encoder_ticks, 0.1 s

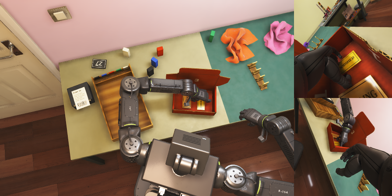R joints 80 91 -77 132 106 -57 -24, 371 -261 172, 0 0 -100, 50 87 0, 29, tips 12 19 104, 17 60 105, 4 60 105, -10 60 102, -23 62 92. L joints 75 26 -98 96 79 -40 -8, 466 -42 10, 0 0 -100, -20 98 0, 39, tips 13 -4 97, 12 -76 99, 5 -36 61, -8 -34 52, -18 -33 47. Torso joints 639. Base. Camera -28 59 1448, 28 13 -95, 29 -96 -5
2953,3089,1167,3550,3249,1403,1779,29,12,19,104,17,60,105,4,60,105,-10,60,102,-23,62,92,2902,2343,929,3144,2951,1592,1960,39,13,-4,97,12,-76,99,5,-36,61,-8,-34,52,-18,-33,47,639,0,0,2048

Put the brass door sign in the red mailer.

2953,3089,1167,3551,3249,1403,1780,28,12,18,105,17,60,105,4,60,105,-10,60,102,-23,63,92,2965,2381,967,3214,2995,1531,1985,47,13,1,103,13,-81,104,5,-37,61,-8,-34,53,-18,-33,47,639,0,0,2048
